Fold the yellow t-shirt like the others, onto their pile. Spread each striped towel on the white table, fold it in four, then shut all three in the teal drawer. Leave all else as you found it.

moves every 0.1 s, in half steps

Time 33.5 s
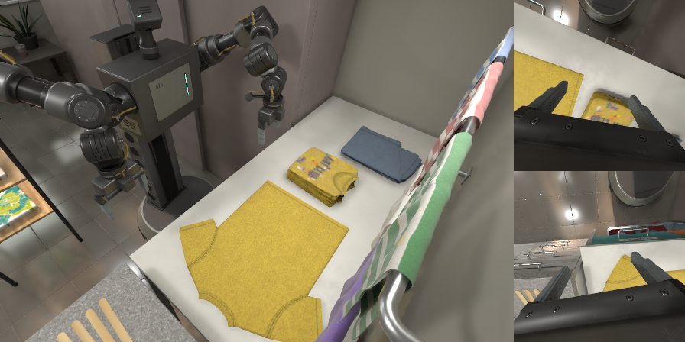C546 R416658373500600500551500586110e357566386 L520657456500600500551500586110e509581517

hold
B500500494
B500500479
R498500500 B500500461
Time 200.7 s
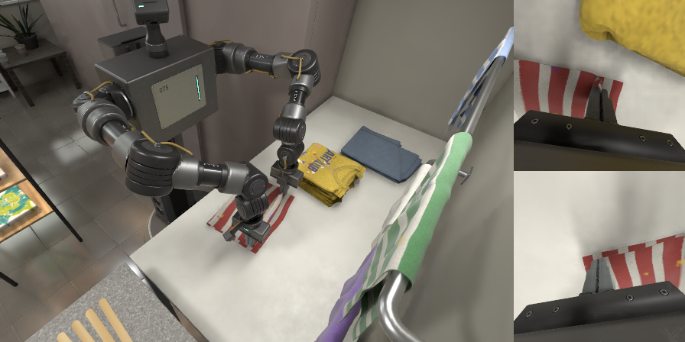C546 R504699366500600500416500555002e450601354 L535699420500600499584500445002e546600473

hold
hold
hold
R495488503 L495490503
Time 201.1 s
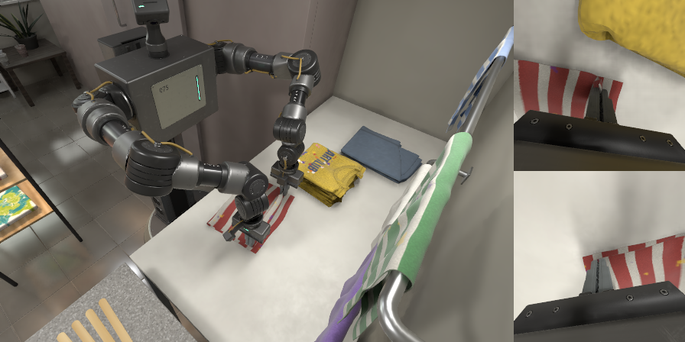C546 R504699366500600500416500555002e450601354 L535699420500600499584500445002e546600473

R491476509 L489478506
R482460513 L484464512
R475450518 L478456515
R471444520 L475454517
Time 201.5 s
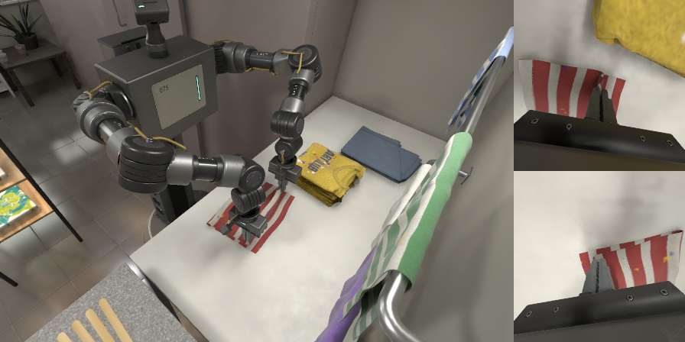C546 R501693368501600500416500555002e447596353 L533693421500600499584500445002e546596475

R471444520500498502500 L473452516
R471448520e476456496 L473454518502500500500
R470450522e476460496 L473454518
R468450522e474460496 L473454520
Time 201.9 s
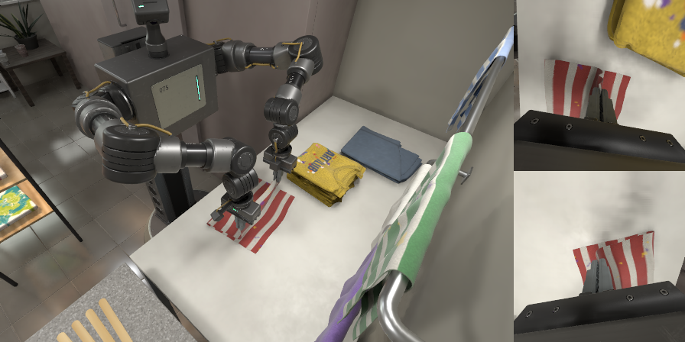C546 R495682372500600500416500554002e443588351 L527684425500600500584500445002e546590478

R466450523e472462496 L471454520
R464450523 L468454522
R464452523 L468454522
R464452523 L468454522e490460513
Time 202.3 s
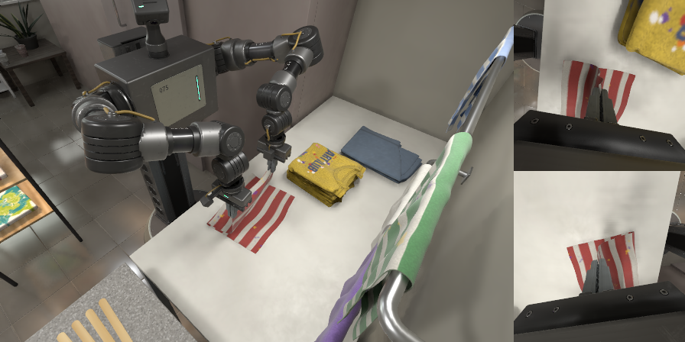C546 R489673376500600500416500554002e437581351 L522675429500600500584500445002e545583481

R464454525 L466456523
R462454527 L464456525
R460456526 L464458525
R459458528 L464458525
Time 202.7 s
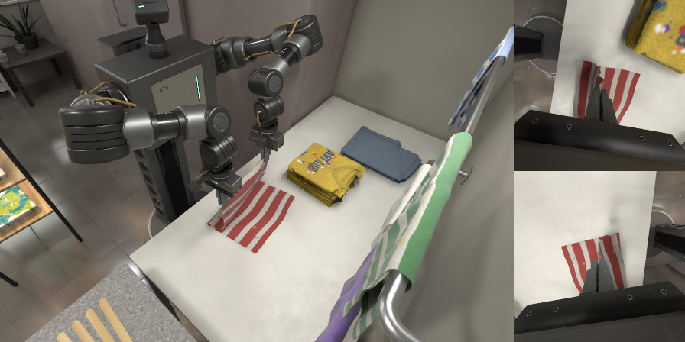C546 R481664381500600500416500554002e431575350 L515667433500600500584500445002e544576484

R459460528 L462460527
R455460528 L459462528
R453462529e467466503 L455464530
R449462533e467464505 L449466533
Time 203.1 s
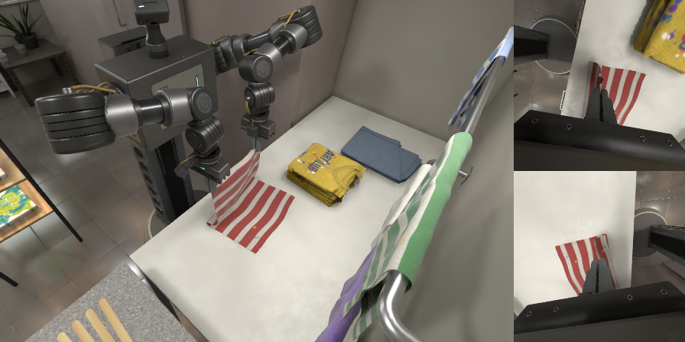C546 R473656386500600500416500554002e425569350 L507659439500600500584500445002e542570486

R448466535e467468505 L446468534
R460480526 L460482526
R480500513 L480500513
R504526499 L502526500
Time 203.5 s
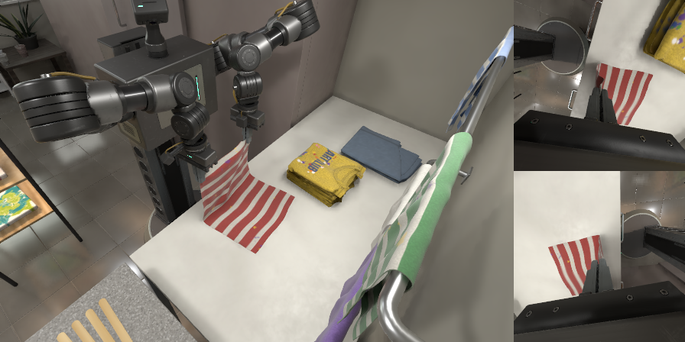C546 R465652391500600500416500554002e421565351 L499655444501600500584499445002e539567486

R522546487 L518544489
R534552479 L527548482
R538548475 L532542478
R540542474 L534536477e511524492
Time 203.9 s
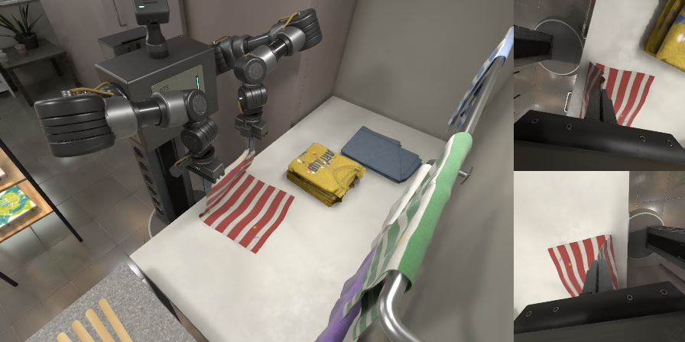C546 R470661388499600500416499554002e427572349 L503664441500600500584501445002e542573484

R541540472 L538534475
R543538472 L540534474
R545540472 L540536474
R543542472 L538538473
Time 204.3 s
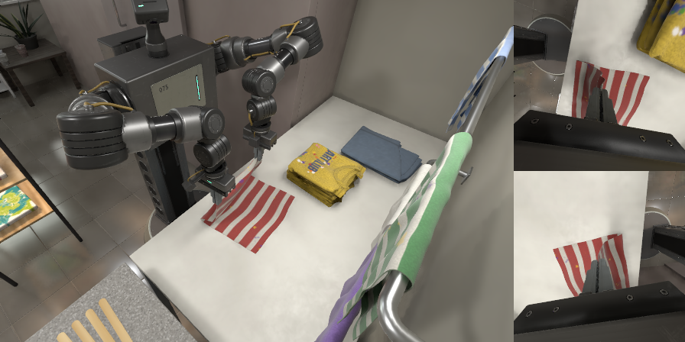C546 R479669382499600500416499554002e432578349 L511671436500600500584500445002e544579482

R541542472 L536538475
R538542473e524526504 L534540477
R538542475 L536540477
R538542475 L536542477
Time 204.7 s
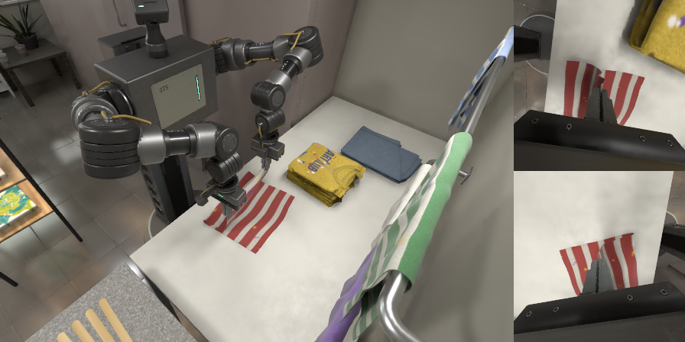C546 R486677377499600500416499554002e437584349 L518679431500600500583500445002e546585480

R540542476 L538542475
R538544473 L536544477
R536544473 L536544477
R536544475 L534542477
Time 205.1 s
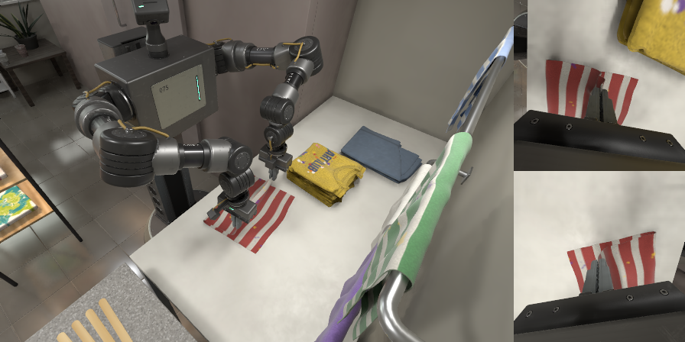C546 R494686372499600500416499554002e443591351 L525687426500600500584500445002e547592478

R536546477 L534542477
R534546477 L534540479e496522485
R532546476 L531540480e496524485
R527540480 L527532482
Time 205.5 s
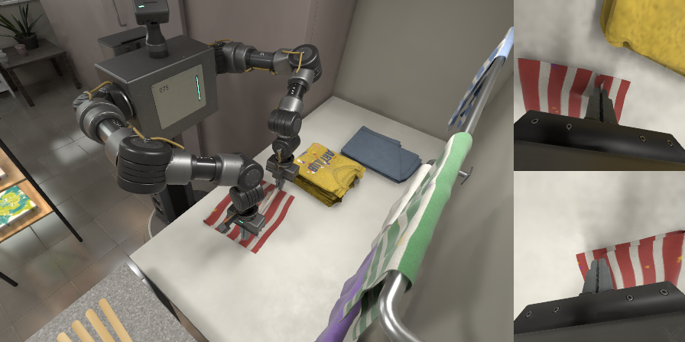C546 R501695368499600500416499554002e448598353 L532695422500600500584500445002e546597475

R520528487 L518526487
R509516493 L511514494
hold
R500500500
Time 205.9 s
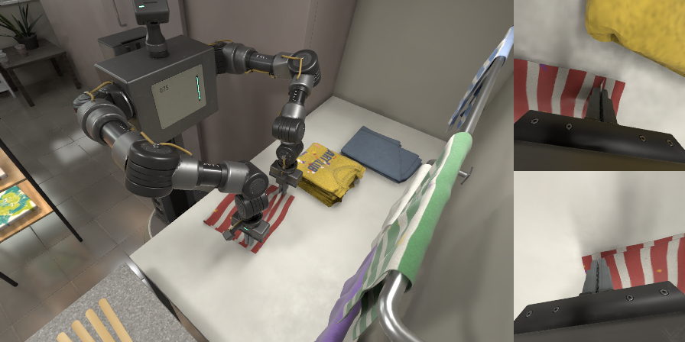C546 R503699366500600500416500554002e450601354 L534699420500600500584500445002e546600473

hold
hold
hold
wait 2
R505502495 L502502498
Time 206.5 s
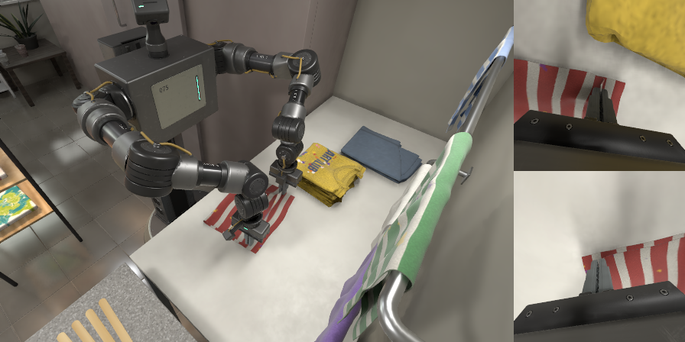C546 R504699366500600500416500554002e450601354 L534699420500600500584500445002e546600474

R509506491 L507506495
R510510487 L509510493
R510510489 L509510493
R505506491
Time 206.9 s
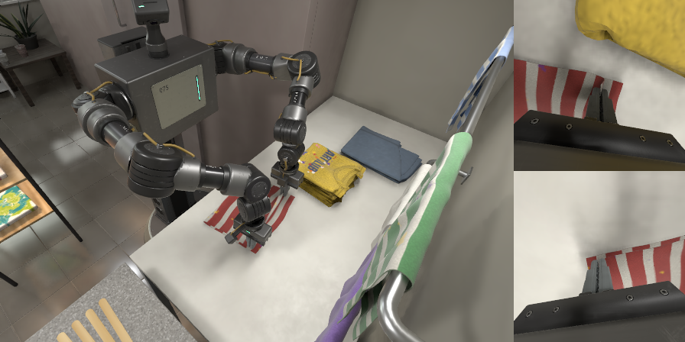C546 R505700364500600500416500554002e451603354 L536700419500600500584500445002e546601473

hold
R500498500
hold
hold
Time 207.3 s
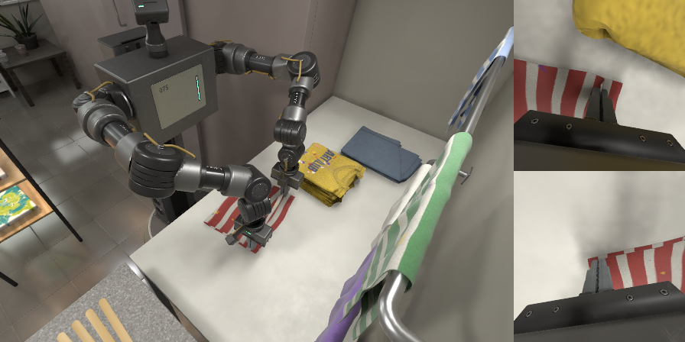C546 R506700363500600500416500554002e451603355 L536700419500600500584500445002e546602473

R500500500500500500512 L502500500500500500512
hold
hold
hold
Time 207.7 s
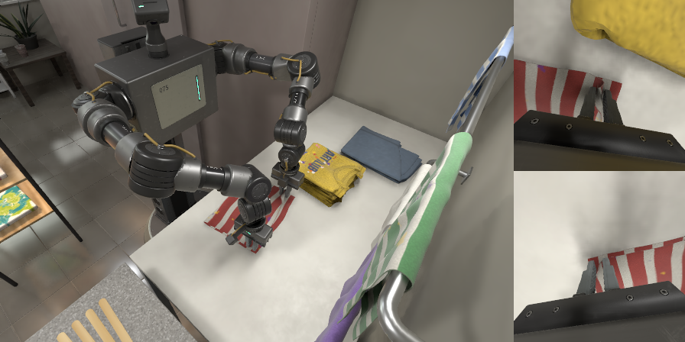C546 R506700363500600500416500554014e451603355 L536700419500600500584500445014e546602473

hold
hold
R502500498 L505500497
R509500495 L512500490
R516498490 L520500485
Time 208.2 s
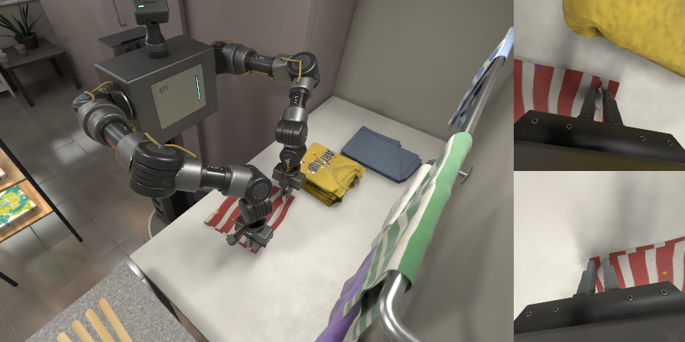C546 R507700363500600500416500554014e452603355 L538700418500600500584500445014e546602472

R520498489 L525500482
R520496489500500500503 L528496478
R522492489 L530492476
R518478491500500500506 L526478478500500500506
